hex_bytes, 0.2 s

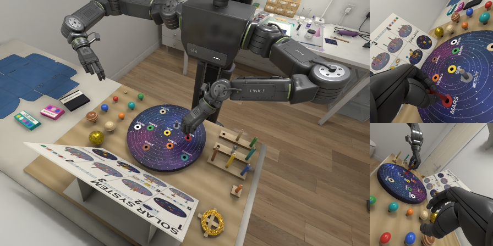R -322 476 602, 19 95 -26, 56 -33 -76, 30, tips 13 18 104, 20 60 105, 5 61 105, -8 34 55, -18 33 50. L 50 552 402, -2 100 -1, 87 2 48, 5, tips 13 -31 104, 18 -48 104, 3 -48 105, -8 -33 56, -18 -33 50. Base. Camera 1488, 5 79 61, 100 -6 0

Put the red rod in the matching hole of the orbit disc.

8008008008008008009F68008008008008008008008008008008008008008008007DF809876800800800FFF800800800800800800800800800800800800800800800800800800
